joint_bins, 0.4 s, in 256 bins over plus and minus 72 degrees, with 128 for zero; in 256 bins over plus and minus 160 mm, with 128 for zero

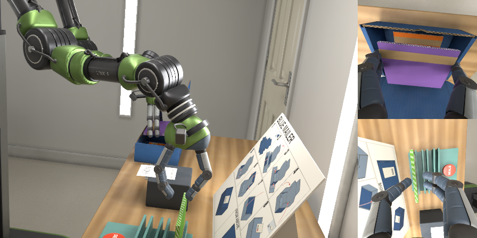R joints 30 40 55 10 -54 143, 684 -589 152, -1 -26 -97, -100 2 1, 23, tips 0 -20 145, 12 19 146, -12 20 147. L joints -34 22 77 -41 -111 -63, 551 2 96, 17 0 -99, 0 100 0, 126, tips 0 79 143, 12 -76 145, -12 -76 145. Torso joints 697. Base. Camera 722 -1307 503, -7 96 -27, 99 10 9

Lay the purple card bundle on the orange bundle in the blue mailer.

128 129 125 128 130 128 47 128 128 128 128 128 128 128 128 128 129 129 124 129 129 129 249 128 128 128 128 128 128 128 128 128 128 128 128 128
